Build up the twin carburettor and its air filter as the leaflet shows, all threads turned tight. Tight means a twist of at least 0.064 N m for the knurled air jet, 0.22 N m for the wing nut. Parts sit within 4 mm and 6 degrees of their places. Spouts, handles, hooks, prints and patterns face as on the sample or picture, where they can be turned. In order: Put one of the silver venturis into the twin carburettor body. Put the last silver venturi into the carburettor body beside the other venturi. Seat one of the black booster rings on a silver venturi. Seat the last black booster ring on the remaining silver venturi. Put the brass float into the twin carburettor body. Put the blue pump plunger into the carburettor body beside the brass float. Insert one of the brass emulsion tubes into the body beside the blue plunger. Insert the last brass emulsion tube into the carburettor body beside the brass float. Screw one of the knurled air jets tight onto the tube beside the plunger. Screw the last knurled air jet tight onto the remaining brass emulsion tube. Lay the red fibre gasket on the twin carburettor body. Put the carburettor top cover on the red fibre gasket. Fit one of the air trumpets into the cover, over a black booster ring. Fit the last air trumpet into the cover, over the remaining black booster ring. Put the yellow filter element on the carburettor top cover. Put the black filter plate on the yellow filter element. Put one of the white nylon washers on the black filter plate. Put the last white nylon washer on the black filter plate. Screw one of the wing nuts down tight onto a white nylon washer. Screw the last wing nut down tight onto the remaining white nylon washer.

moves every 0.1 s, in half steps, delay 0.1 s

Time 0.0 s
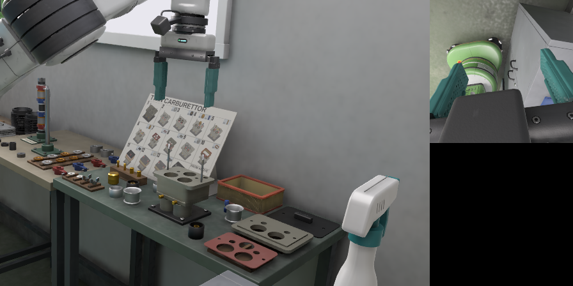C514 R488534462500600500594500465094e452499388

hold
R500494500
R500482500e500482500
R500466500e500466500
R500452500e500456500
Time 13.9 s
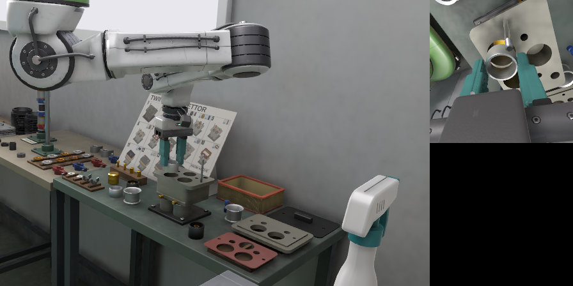C514 R478591543500600500583500556040e516507470

hold
R500500500
R500506500
R500510500
R500510500
R500508500
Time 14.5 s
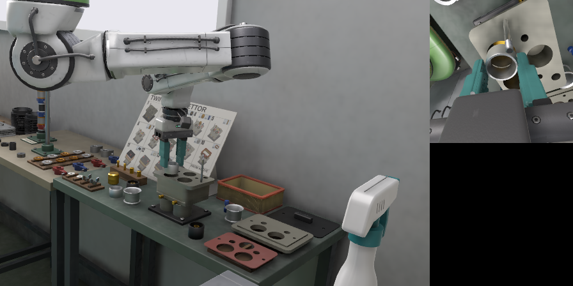C514 R478593543500600500583500556040e516508470

R500508500
R498508501
R497510499
R499510498
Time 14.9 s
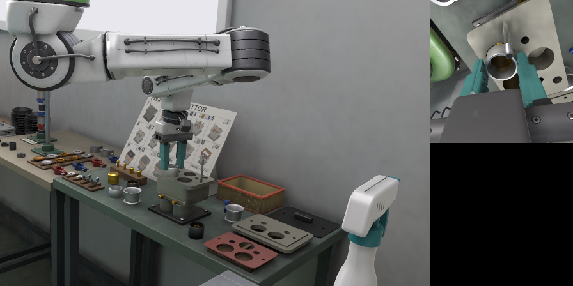C514 R478594543500600500583500556040e516509470

R500510500
R500508500
R500508500
R500508500
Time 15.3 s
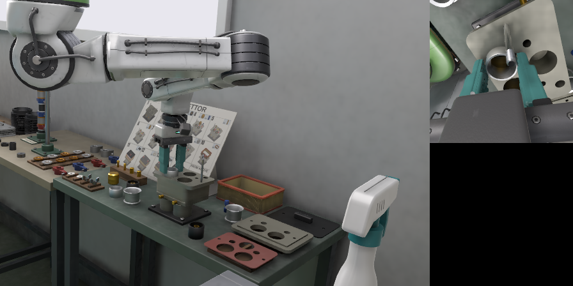C514 R478596543500600500583500556040e516511471

R500510500
hold
hold
R499500498
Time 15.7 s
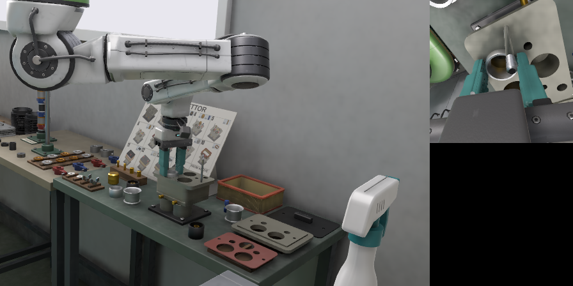C514 R478598543500600500583500556040e516513471

hold
R500500500
R500500500500500500510
R500500500500500500509
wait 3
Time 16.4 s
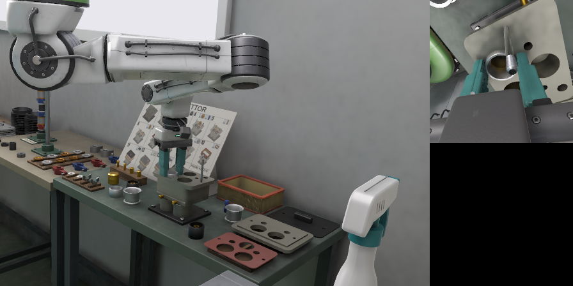C514 R478599543500600500583500556040e517513471

hold
hold
hold
hold
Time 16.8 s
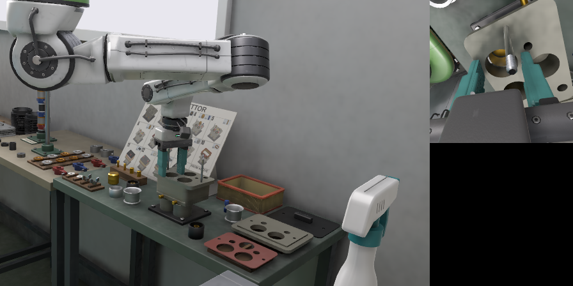C514 R478599543500600500583500556049e517513471

R498472501500500500503
R494444500e496454499
R488420502500498500500
R478408505500496500500
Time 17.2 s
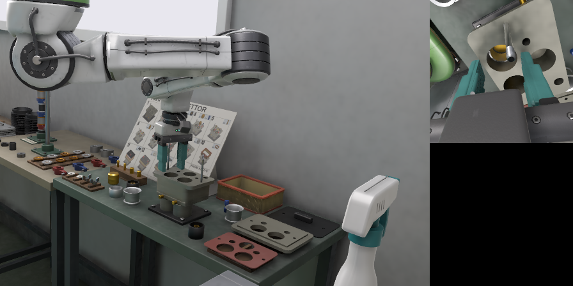C514 R478593543500600500583500556049e516508470

R463408509500486500500
R447422512498472501500
R431464520498450501500e487480552
R419508528500434500500e487510573
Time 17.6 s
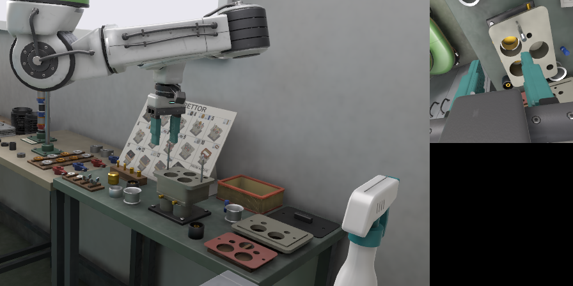C514 R471575545500600500576500565049e514497473

R422548531500430500500e488536581
R430568530500434500500e484550583
R437578532500440500500e481556579
R440578536500442500500e475558579
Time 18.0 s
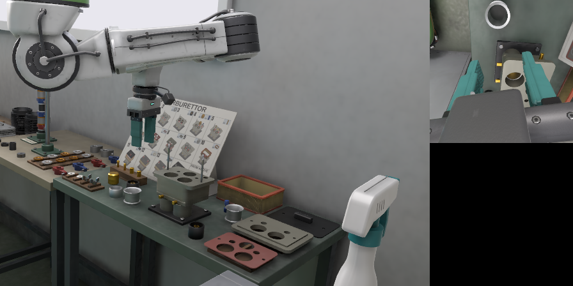C514 R455582551500600500538500593052e511502489

R442578537500448500500e471560574
R445578538501456502500e467554569
R449578539501472502500
R459574536502484499500
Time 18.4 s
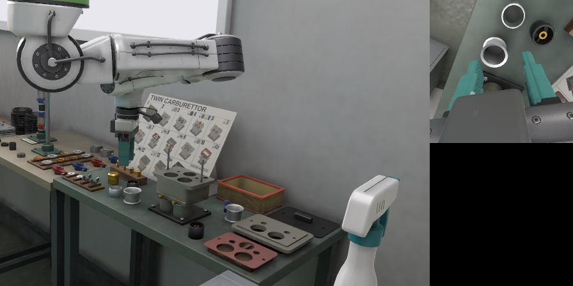C514 R441601560500600499497501600052e503517509

R472566524
R487552512
R495530504
R498512501
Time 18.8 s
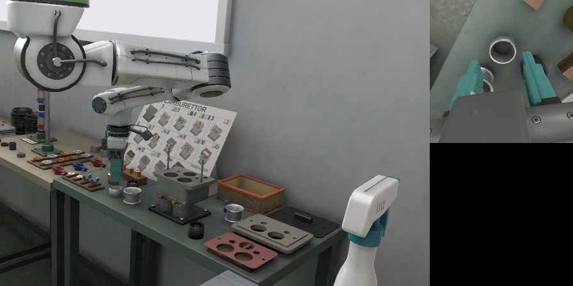C514 R436614564500600500493500600052e499526514

R500502500
hold
hold
hold
R500512500
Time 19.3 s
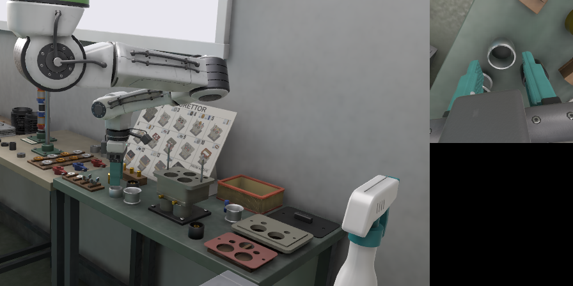C514 R436615565500600500493500600052e499527514

R500526500
R500530500
R500524500
R500516500
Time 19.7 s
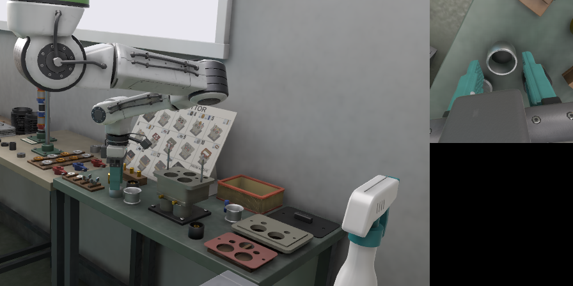C514 R436619565500600500493500600052e498530514

hold
hold
R500500500
hold
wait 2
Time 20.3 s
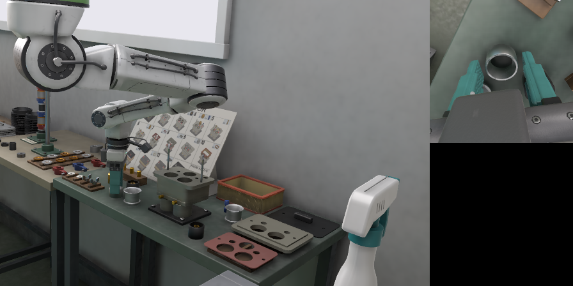C514 R436621565500600500493500600052e498531514

R499498498500500500480
hold
R500500500
hold
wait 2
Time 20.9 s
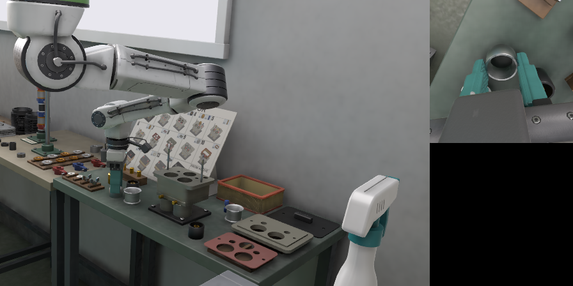C514 R436621565500600500493500600039e498531514

R501484497e503480501
R505458494e509466495
R512430486500498500490e519452481
R527414473e530438463
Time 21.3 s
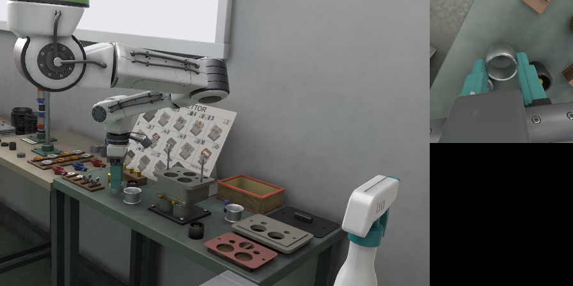C514 R437614563500600500493500600039e500525512

R542412460e540428446
R555420447
R562428443
R566432442
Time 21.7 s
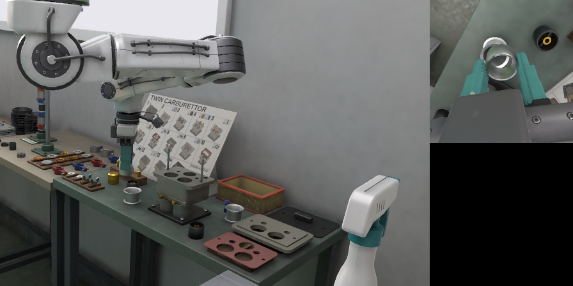C514 R446598554500600500492500600039e506514503

R571442440
R579458437e524452396
R586476439e520462391
R593490443e514478393
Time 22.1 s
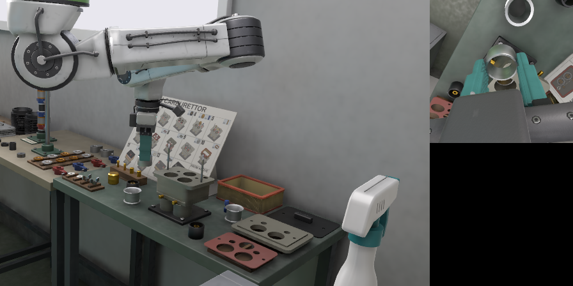C514 R462588542500600500492500600039e513503481

R599498456e509486403
R602502472e503492424
R587510489e501502451
R561524500e504516478
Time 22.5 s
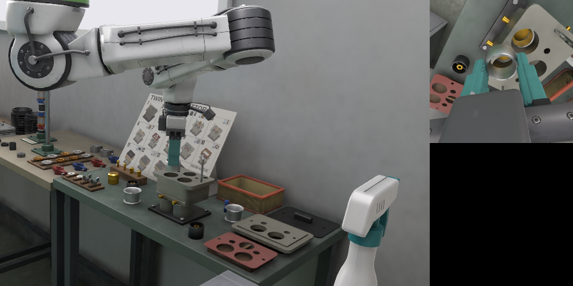C514 R482587534500600500492500600039e516500461

R533530504e503520501
R514518504
R503506501
hold
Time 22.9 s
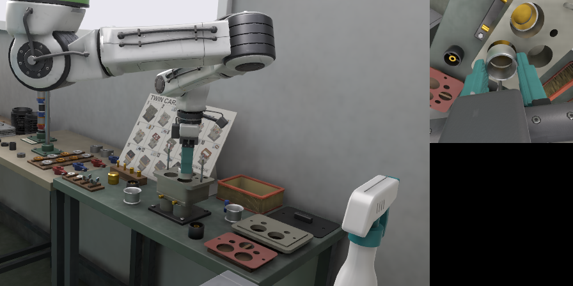C514 R489592534500600500492500600039e516503459

R498500501
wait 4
R500502500
R500506500
R498508501
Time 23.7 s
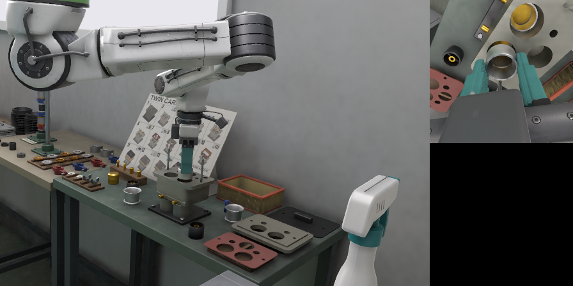C514 R489592534500600500492500600039e516503459

R498508501
R500510500
R500510500
R500510500
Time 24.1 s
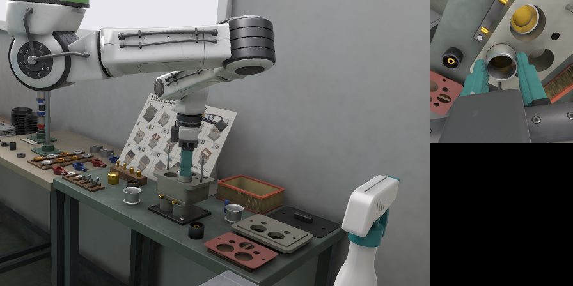C514 R489594535500600500492500600039e516505459

R499508498
R499508498
R500508500
R500510500
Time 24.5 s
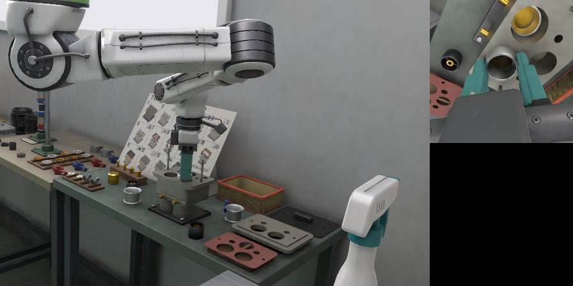C514 R488596534500600500492500600039e517506459

R500510500
R500508500
hold
hold
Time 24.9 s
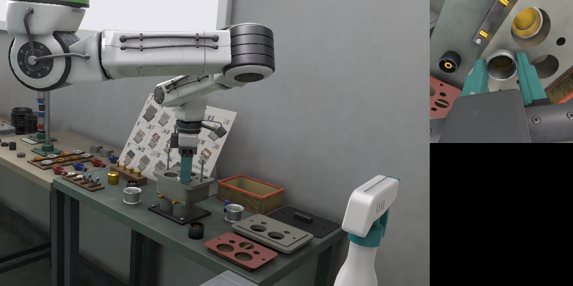C514 R489598535500600500492500600039e517508460

hold
R500498500500500500510
hold
hold
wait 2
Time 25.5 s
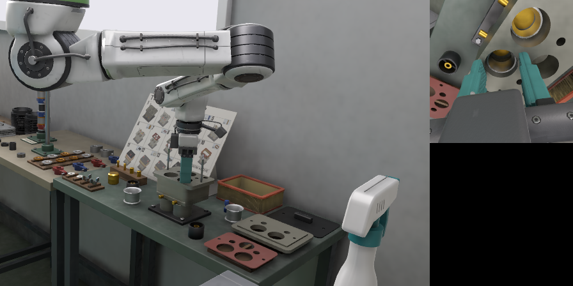C514 R489598535500600500492500600049e517508460

R499500498
hold
hold
hold
R499474498500500500503
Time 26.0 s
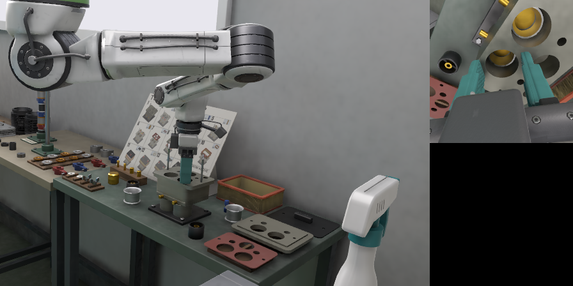C514 R489599534500600500492500600049e517508460

R498450492
R498452461
R502472428e490464428
R520488410
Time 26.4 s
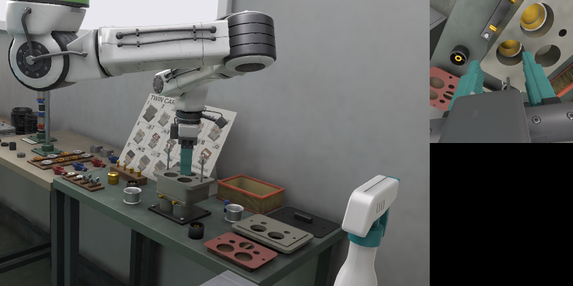C514 R488591529500600500492500600052e516503455

R535502411
R541532422
R538560440
R529580457
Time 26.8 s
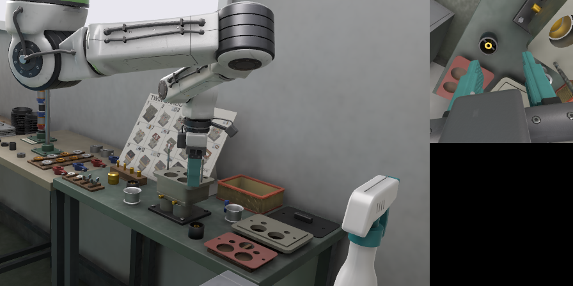C514 R495594512500600500492500600052e513500436

R522584470e501558483
R512572484e503552495
R504554492e503540501
R499532498
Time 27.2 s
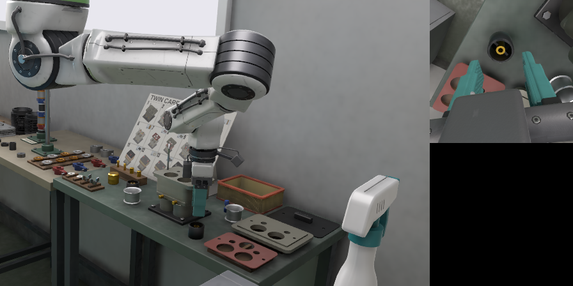C514 R499610506500600500492500600052e513512431

R500514500
hold
hold
hold
R500512500
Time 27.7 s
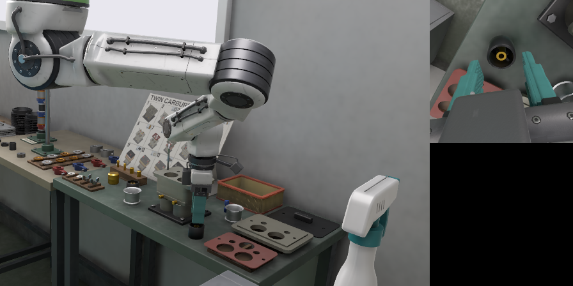C514 R499613506500600500492500600052e513515431

R499526498
R499530498
R498524501
R500516500
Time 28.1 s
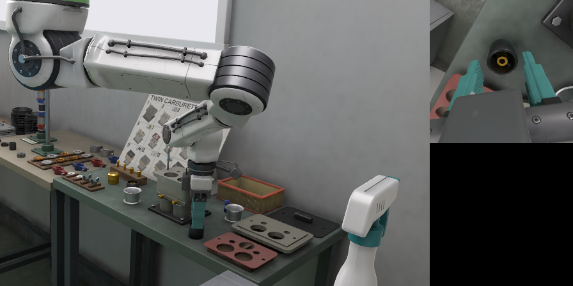C514 R499618506500600500492500600052e513520431

R500508500
hold
hold
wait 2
R500500500500502500480
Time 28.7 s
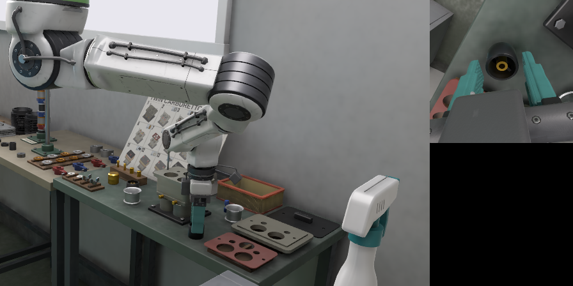C514 R499620506500600500492500600052e513521432

hold
R500500500500500500500
hold
hold
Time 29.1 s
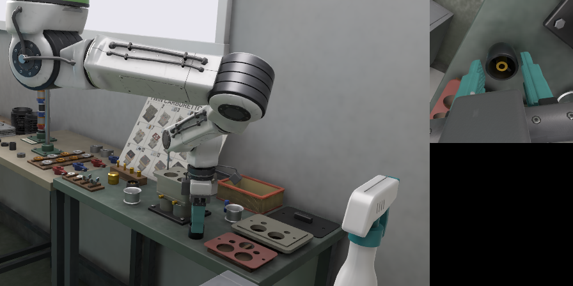C514 R499620506500600500493500600043e513521432

hold
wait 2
R499482503
R495454506500500500490
R492426513500504500500
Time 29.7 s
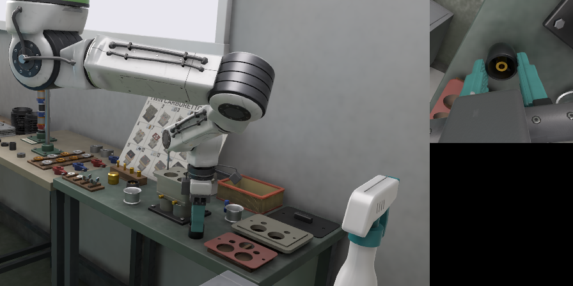C514 R499617507500600500493500600040e513518432

R488406521500510500500
R484396530500520500500e499428517
R481392533498530501500e498424526
R477396541498546501500e498428532
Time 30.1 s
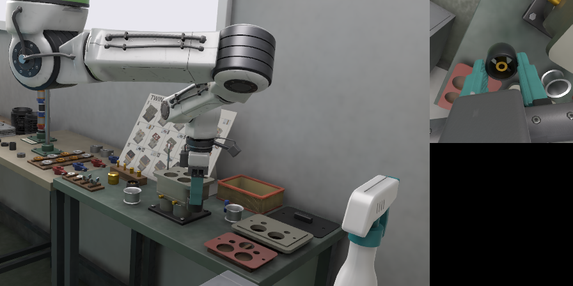C514 R497600511500600500500500600040e513507433

R473402548500562500500e497436539
R469416554501574502500e499450549
R467432556501582502500e500460552
R466464559500586500500e503478568
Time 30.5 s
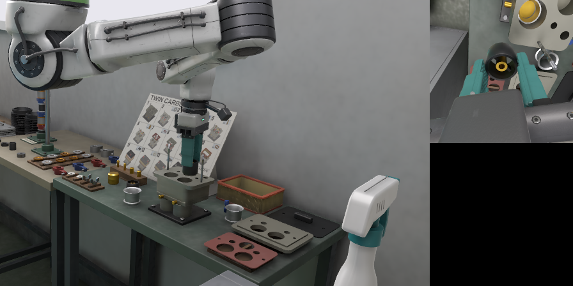C514 R491580520500600500541500591040e513494441

R467500561500588500500e507496575
R466530565500582500500e510518585
R461552569500572500500e510536593
R465560561500552500500
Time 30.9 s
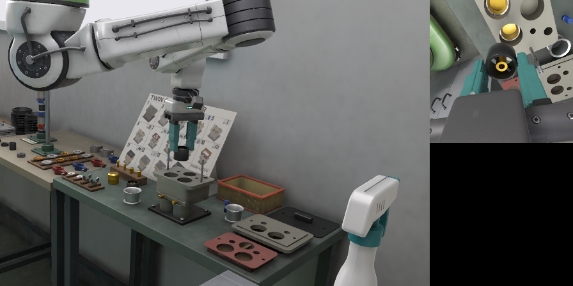C514 R484578533500600500586500550040e514492457

R476556543502526499500
R486540523502510499500
R495520510
R499506503
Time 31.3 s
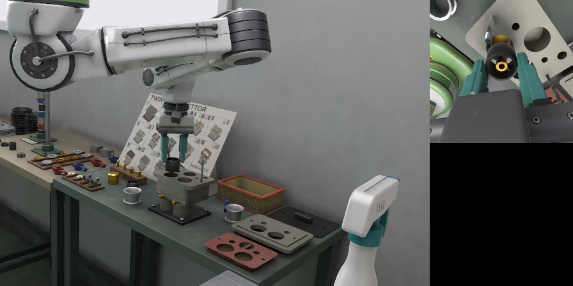C514 R478590543500600500596500527040e515502471

hold
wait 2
R500500500
R500506500500498500500
R500510500
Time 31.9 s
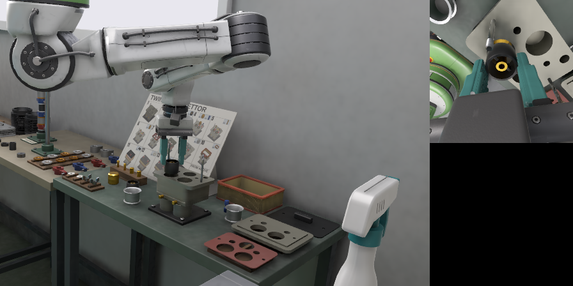C514 R478591543500600500596500528040e515503471

R499510498
R499510498
R500510500
R500510500
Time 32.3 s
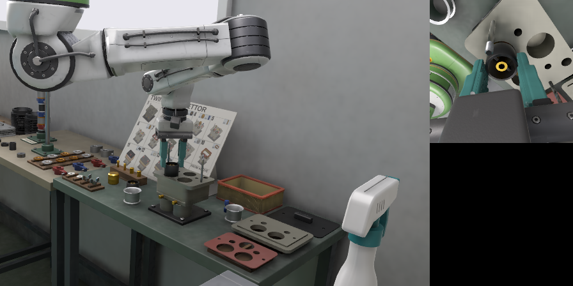C514 R478593543500600500596500528040e515504472

R498510501
R500510500
R500510500
R499510498
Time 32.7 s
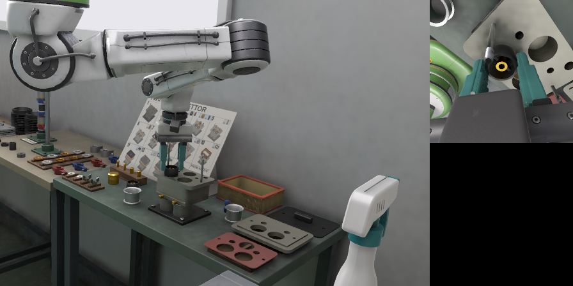C514 R478595543500600500596500528040e516506472

R497510499
R500510500
R500510500
R500508500
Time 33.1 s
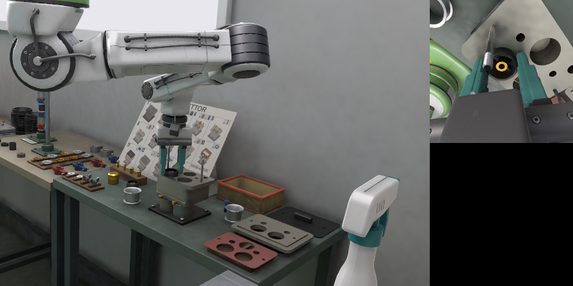C514 R478597543500600500596500528040e516507472

hold
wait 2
R500498500500500500510
R500498500500500500509
hold
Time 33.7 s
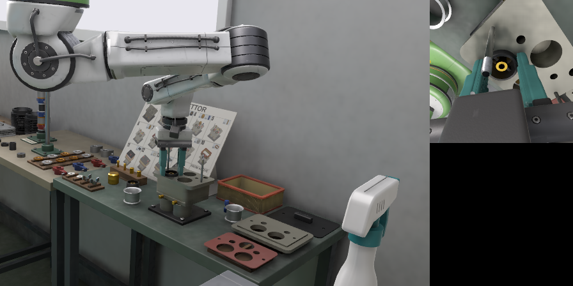C514 R478598543500600500596500528040e516508472

hold
hold
hold
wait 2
R499474503500500500504e497472499
